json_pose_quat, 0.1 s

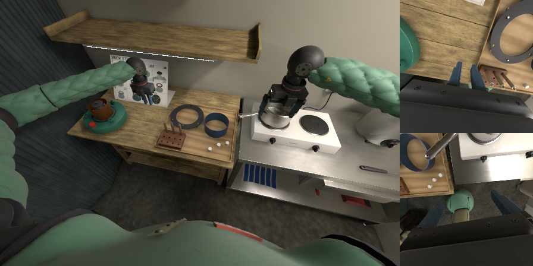R 586 -259 1124, 0 0 -100, 0 -100 0, 110. L 764 359 981, 0 -1 -100, -14 -99 1, 22. Base. Camera 137 7 1556, 60 5 -80, 9 -100 0
{"right": {"position": [0.586, -0.259, 1.124], "rotation": [0.001, 1.000, 0.000, -0.001], "gripper": 0.110}, "left": {"position": [0.764, 0.359, 0.981], "rotation": [0.003, 0.998, -0.070, -0.002], "gripper": 0.022}, "base": [0.000, 0.000, 0.000]}

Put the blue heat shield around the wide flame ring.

{"left": {"position": [0.762, 0.305, 0.967], "rotation": [0.004, 0.998, -0.070, -0.002]}}
